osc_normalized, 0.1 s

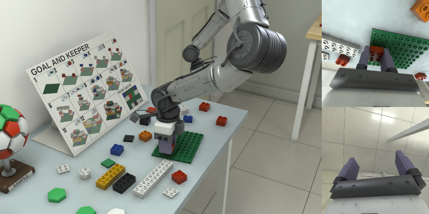R -100 -195 684, -37 36 -85, 37 90 22, 94. L 196 347 789, 0 0 -100, -50 -86 0, 31. Base. Camera 393 1302 1492, -16 -85 -50, -98 19 -1

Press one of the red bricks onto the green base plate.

[0.000, 0.000, 0.000, 0.000, 0.000, 0.000, -1.00, 0.000, 0.000, 0.000, 0.000, 0.000, 0.000, 1.00, 0.000, 0.000, 0.000]
